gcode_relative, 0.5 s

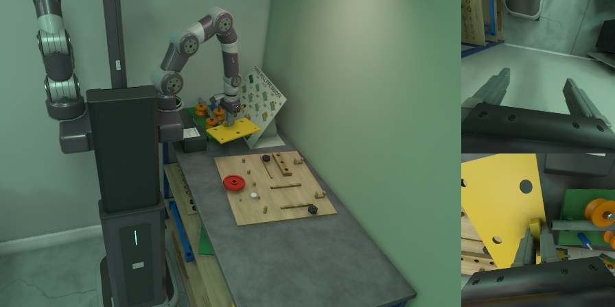R 139 -491 147, 0 0 -100, 95 30 0, 14. L 387 207 367, 0 0 -100, 0 100 0, 94. Base. Camera -1322 80 1082, 76 -31 -58, -32 -94 8

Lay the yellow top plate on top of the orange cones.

T1 G91 G1 X53.7 Y14.4 Z8.0 A0.1 B0.2 C20.5 S0.0
T2 G91 G1 X0.4 Y0.1 Z-0.1
